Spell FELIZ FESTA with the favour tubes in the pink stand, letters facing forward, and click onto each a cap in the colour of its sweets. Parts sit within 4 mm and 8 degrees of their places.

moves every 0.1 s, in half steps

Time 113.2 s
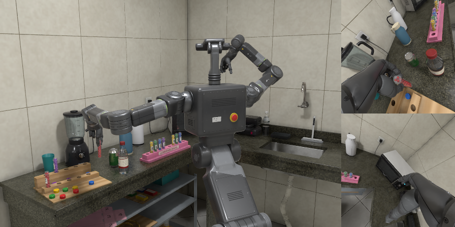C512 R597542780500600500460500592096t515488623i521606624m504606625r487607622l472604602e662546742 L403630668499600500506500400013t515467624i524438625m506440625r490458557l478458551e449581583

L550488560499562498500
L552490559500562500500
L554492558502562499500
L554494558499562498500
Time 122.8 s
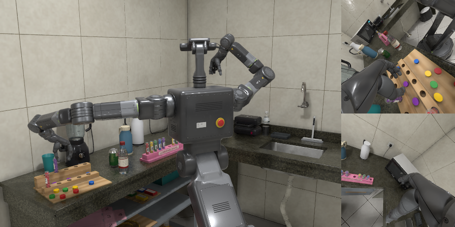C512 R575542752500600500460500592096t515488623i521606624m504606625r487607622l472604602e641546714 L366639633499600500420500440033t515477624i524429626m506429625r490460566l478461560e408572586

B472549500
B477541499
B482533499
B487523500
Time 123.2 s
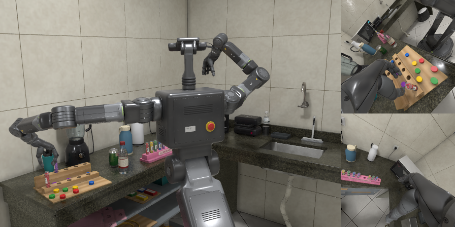C512 R561541733500600500461500592096t515488623i521606624m504606625r487607622l472604602e629546696 L351639615499600501420500440033t515477624i524429626m506429625r490460566l478461560e395572569

B493511500
hold
hold
hold
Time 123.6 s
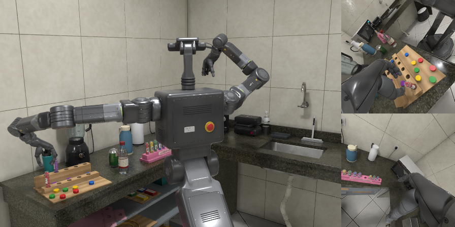C512 R562542733500600499461500592096t515488623i521606624m504606625r487607622l472604602e627546693 L351639615499600500420499440033t515477624i524429626m506429625r490460566l478461560e393572566

L499502498499500498500
L496502495
hold
hold
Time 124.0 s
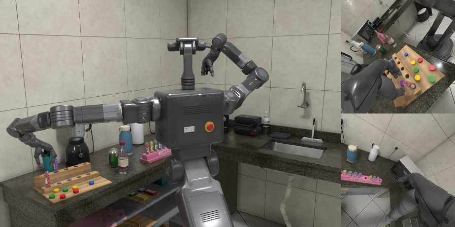C512 R560542732500600500460500592096t515488623i521606624m504606625r487607622l472604602e626546694 L351639614500600500420500440033t515477624i524429626m506429625r490460566l478461560e393572567

hold
L503500503
L502514499
L503534497
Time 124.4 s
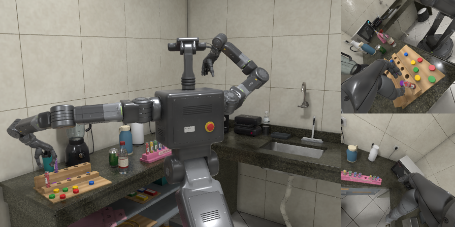C512 R561542733500600500461500592096t515488623i521606624m504606625r487607622l472604602e626546694 L351641614500600500420500440033t515477624i524429626m506429625r490460566l478461560e393572567

L503548497
L502552499
L501548502
L501540502
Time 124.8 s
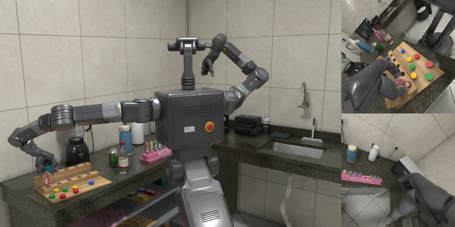C512 R561542732500600500461500592096t515488623i521606624m504606625r487607622l472604602e626546694 L351650613500600500420500440033t515477624i524429626m506429625r490460566l478461560e392573571

L503524501
hold
hold
hold
hold
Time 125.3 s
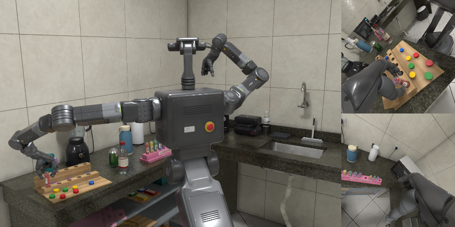C512 R561542733500600500461500592096t515488623i521606624m504606625r487607622l472604602e626546694 L351654613500600500420500440033t515477624i524429626m506429625r490460566l478461560e391574573

Lt500497500i500504500m500502500
Lt500495500i500506500m500504500
Lt500495500i500506500m500504500
Lt500495500i500506500m500504500
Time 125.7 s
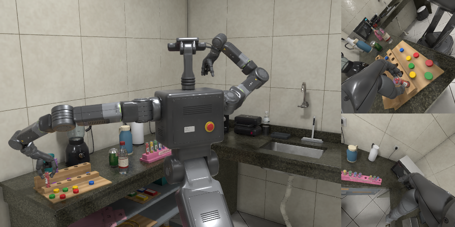C512 R561542733500600500461500592096t515488623i521606624m504606625r487607622l472604602e626546694 L351654613500600500420500440024t515473624i524435626m506433625r490460566l478461560e391574573

Lt500496500i500506500m500504500
Lt500496500i500506500m500504500
Lt500496500i500506500m500505500
Lt501500500i500501499m500505500
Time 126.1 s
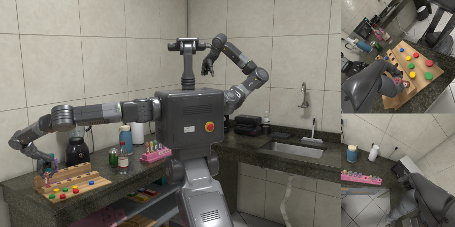C512 R561542733500600500461500592096t515488623i521606624m504606625r487607622l472604602e626546694 L351654613500600500420500440016t515470625i524440626m506438625r490460566l478461560e391574573

Lm500505500
Lt501495499i499504499m500500499
Lt500489497i499507499m500501499r500500498l501500498
Lt500487497i499507499r500500497
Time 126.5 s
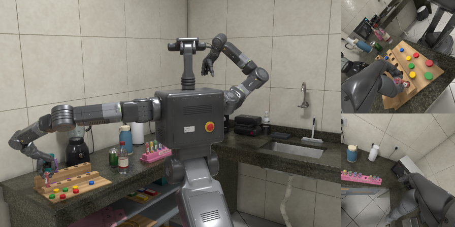C512 R561542733500600500461500592096t515488623i521606624m504606625r487607622l472604602e626546694 L351654613500600500420500440014t515469624i524441626m506439625r490460565l479461559e391574573

L501494502t500489497m500503499l501500497
L501480502m500504498r500500497
L501460502i498507498r500500497l501500497
L503440503500498500500t502490497m500505498r500500497
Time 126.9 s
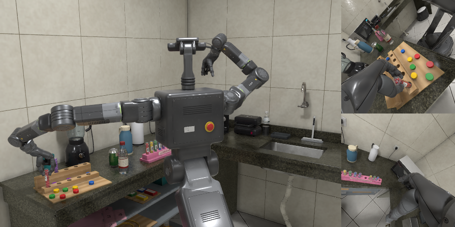C512 R561542733500600500461500592096t515488623i521606624m504606625r487607622l472604602e626546694 L351649613500600500420500440013t514468624i524442626m506438625r490460562l479461555e392573571

L510426509500496500500t502489497i498507497r500500497l500499498
L526420528500490500500t502488497i498508497m500505498r500499497l500500498
L546420550500482500500t502487496l500500498
L562430568500474500500m500505498r500499498l500499498
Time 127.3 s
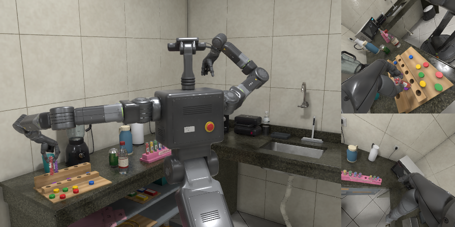C512 R561542732500600500461500592096t515488623i521606624m504606625r487607622l472604602e626546694 L357634620500600500426500433013t515468624i524442626m506439625r490460558l479461553e395572562

L570442578500470500500r500499498
L574454582499468498500
L577462585499468498500
L581470588500468500500i498509497r500499499l500499499
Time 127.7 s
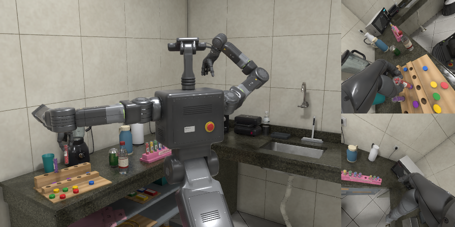C512 R561542733500600500461500592096t515488623i521606624m504606625r487607622l472604602e626546694 L372625637500600499442499419013t515468624i524442626m506439625r490459557l478459552e397572556

L581474588502466499500
L583476588502466499500
L584478585501466497500r499499499
L584482587500466500500
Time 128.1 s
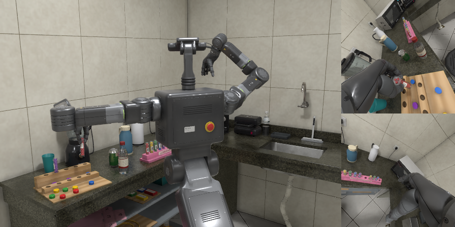C512 R561542733500600500461500592096t515488623i521606624m504606625r487607622l472604602e626546694 L388621654500600500462500408013t515468624i524442626m506439625r490458556l478458551e396571558

L584484585500464500500
L586486586502464499500
L585488582501466497500
Re500500500 L587488582500466500500e477484578
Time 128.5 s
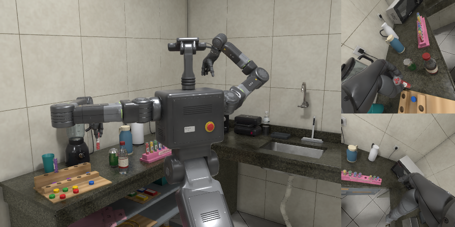C512 R561542733500600500461500592096t515488623i521606624m504606625r487607622l472604602e626546694 L405619671500600500484500401013t515468624i524442626m506439625r490457556l478458551e393570568

L587488582500464500500e479478592
L587488582502464499500e483476604
L588492579502464499500e491478618
L590492578500464500500e498478628
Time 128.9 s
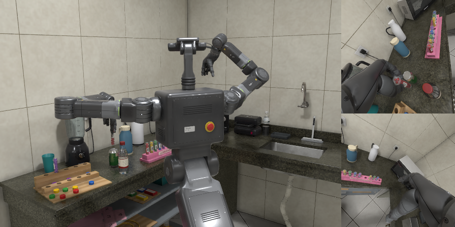C512 R561542733500600500461500592096t515488623i521606624m504606625r487607622l472604602e626546694 L423617687500600500508500400013t515468624i524442626m506439625r490457556l478458551e389566589

L590494578500464500500e510478638
L591494578502464499500e522480642
L591496576502464499500e538482644
L593494575502464499500e554482644
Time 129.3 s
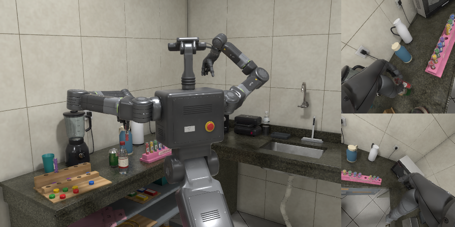C512 R561542733500600500461500592096t515488623i521606624m504606625r487607622l472604602e626546694 L441616703500600500532500405013t515468624i524442626m506439625r490457556l478458551e394561617

L594496572500466500500e567482639
L594494572500466500500
L593496570500466500500
R499498496 L590498567500466500500
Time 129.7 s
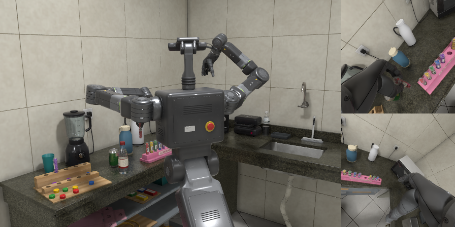C512 R561542733500600500461500592096t515488623i521606624m504606625r487607622l472604602e627546694 L460616718500600499554499416013t515468624i524442626m506439625r490457556l478458551e409559644

L583496562502470499500e595498591
L566496547502476499500e581498569
L545496532502484499500e558498543
L521496515502492499500
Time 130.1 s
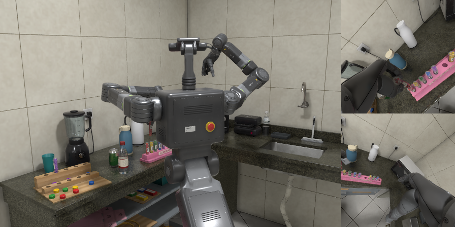C512 R561542733500600500461500592096t515488623i521606624m504606625r487607622l472604602e626546694 L472616726500600500566500425013t515468624i524442626m506439625r490457556l478458551e425559659

L505498502
hold
L499498496500500500500
hold
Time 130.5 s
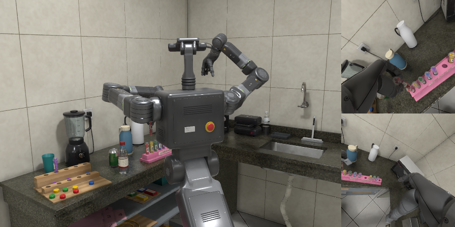C512 R561542733500600500460500592096t515488623i521606624m504606625r487607622l472604602e626546694 L472616727500600500567500426013t515468624i524442626m506439625r490457556l478458551e426559660

B502497500
B506488500
B513476500
B519465500
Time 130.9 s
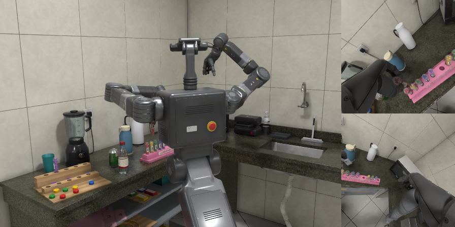C512 R565541737500600500460500592096t515488623i521606624m504606625r487607622l472604602e630546698 L476615732501600500567500426013t515468624i524442626m506439625r490457556l478458551e430559664

B524457500
B527451500
B527451500
Lt501488497i499510497 B526453500
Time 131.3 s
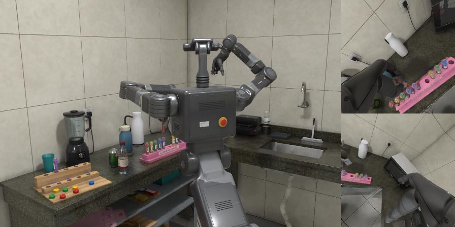C512 R580543757500600499461500592096t515488623i521606624m504606625r487607622l472604602e644546717 L491616751500600500567500425013t515468624i524442626m506439625r490457556l478458551e444559683

B522460500
B517469501
B511481501
B504492500
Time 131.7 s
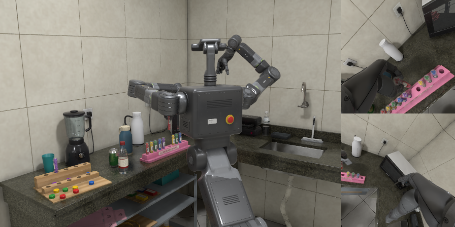C512 R590542770500600499460501592096t515488623i521606624m504606625r487607622l472604602e654546730 L501616764500600499567500426013t514469624i525443626m506439625r490457556l478458551e453559695

hold
hold
Lt503487497i497508497
hold
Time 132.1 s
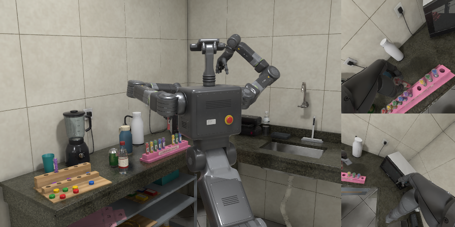C512 R588542768500600500460500592096t515488623i521606624m504606625r487607622l472604602e654546730 L500615762500600500567500425013t514469625i524443626m506439625r490457556l478458551e454559695

hold
hold
hold
hold
